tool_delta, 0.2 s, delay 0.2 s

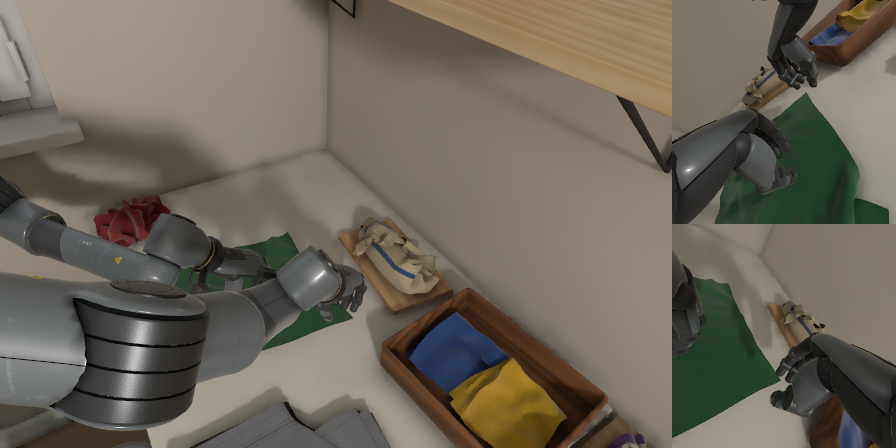R 16 677 565, 2 100 1, 48 -1 88, 23, tips 17 27 124, 25 66 125, 6 66 125, -14 66 121. L -143 686 590, 2 100 0, -85 2 -53, 23, tips 17 -27 124, 25 -66 124, 6 -67 124, -14 -67 121. Camera 740, 2 64 77, 100 -3 0

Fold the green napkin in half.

R524474497500500522513t500494500i501506500m500506500r499505500 L445492491500500504512t500506500i500495500m500495500r500495500
